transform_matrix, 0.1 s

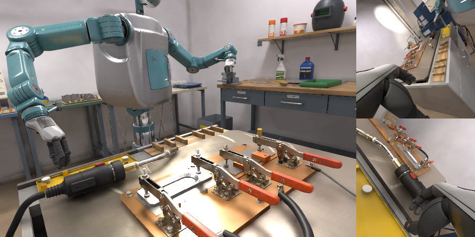R 105 -608 862, 0 -1 -100, 96 -27 0, 22, tips 15 28 124, 24 65 125, 7 66 125. L 424 285 1004, 4 -17 -98, -24 96 -18, 96, tips 15 12 123, 21 -106 124, 4 -106 125. Base. Camera 670 -1003 1119, -40 88 -24, 92 40 -6
right matrix: 0.270 0.963 0.001 0.105 0.963 -0.270 -0.006 -0.608 -0.005 0.003 -1.000 0.862; gripper: 0.022; thumb: 0.015 0.028 0.124; index: 0.024 0.065 0.125; middle: 0.007 0.066 0.125
left matrix: -0.971 -0.236 0.042 0.424 -0.239 0.956 -0.172 0.285 0.001 -0.177 -0.984 1.004; gripper: 0.096; thumb: 0.015 0.012 0.123; index: 0.021 -0.106 0.124; middle: 0.004 -0.106 0.125
base: 0.000 0.000 0.000

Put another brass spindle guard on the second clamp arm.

right matrix: 0.253 0.968 -0.004 0.070 0.968 -0.253 -0.008 -0.630 -0.009 -0.002 -1.000 0.842; thumb: 0.015 0.029 0.124
left matrix: -0.971 -0.236 0.041 0.424 -0.239 0.956 -0.172 0.284 0.001 -0.177 -0.984 1.004
